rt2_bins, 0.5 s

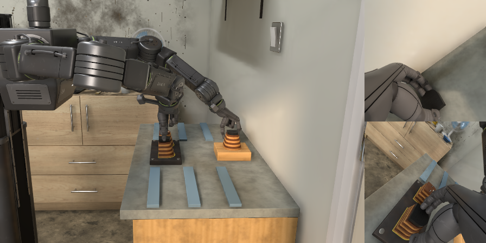R 431 -67 91, 0 0 -100, -1 100 0, 44, tips 12 11 105, 20 67 105, 5 68 106, -9 34 56, -18 33 49. L 687 160 13, 0 0 -100, -99 -17 0, 30, tips 13 -15 105, 20 -58 106, 5 -58 106, -9 -35 47, -18 -35 43. Base. Camera 440 -1103 423, 5 96 -27, 100 -4 2

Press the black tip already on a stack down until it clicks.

0 128 127 116 128 128 128 117 128 128 128 128 128 128 128 128 128 128 128 128 128 128 128 128 128 128 128 128 128 205 128 128 128 128 128 128 128 128 128 128 128 128 128 128 128 128 128 128
